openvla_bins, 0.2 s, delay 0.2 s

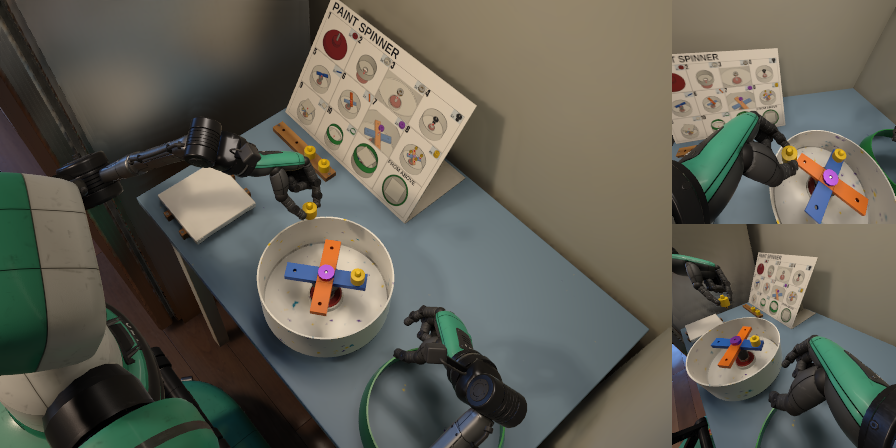R 114 184 976, -61 23 76, 32 -80 50, 27, tips 15 18 124, 15 75 125, 6 43 74, -10 40 66, -22 39 60. L -49 -32 1060, 40 79 46, -71 58 -40, 11, tips 18 -28 124, 17 -62 126, 6 -45 62, -10 -43 56, -22 -42 51. Base. Camera 1096, 1 -53 -85

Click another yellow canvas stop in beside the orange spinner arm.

128 128 128 128 128 128 71 128 128 128 128 128 128 128 128 128 128 128 128 128 128 128 132 162 123 129 129 132 0 128 128 128 128 128 128 128 128 128 128 128 128 128 128 128 128 128 128
